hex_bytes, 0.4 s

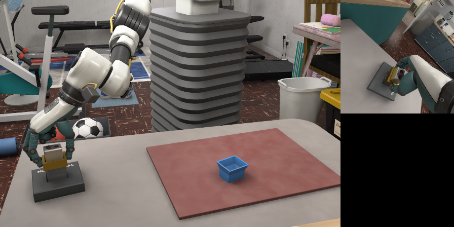R -267 411 673, 0 100 -1, -93 0 -38, 46, tips 15 16 124, 23 77 126, 6 77 125, -10 43 56, -22 42 51. Base. Camera 487, 0 41 91, 100 0 0

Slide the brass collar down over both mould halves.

7EC7FC844800800800ACB800800800800800800800800800800800800800800800800800800
